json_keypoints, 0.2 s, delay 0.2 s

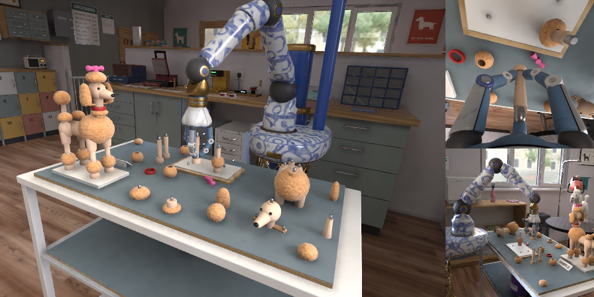R 504 -142 109, 1 0 -100, 28 96 1, 10, tips 0 -13 146, 12 7 146, -11 6 146. Base. Camera 1176 278 385, -85 -42 -31, -45 89 5
{"arm": {"points": [502.0, -142.6, 229.3, 499.4, -156.6, 109.2, 507.8, -127.9, 109.4], "thumb": [0.0, -12.9, 146.1], "index": [12.0, 6.8, 146.0], "middle": [-10.5, 5.8, 146.2]}, "base": [0.0, 0.0, 0.000]}

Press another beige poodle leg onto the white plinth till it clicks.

{"arm": {"points": [438.8, -209.1, 227.0, 435.9, -218.4, 107.0, 445.0, -200.6, 107.0], "thumb": [0.0, 2.5, 137.0], "index": [-7.5, -4.5, 132.7], "middle": [9.2, -5.4, 132.5]}}
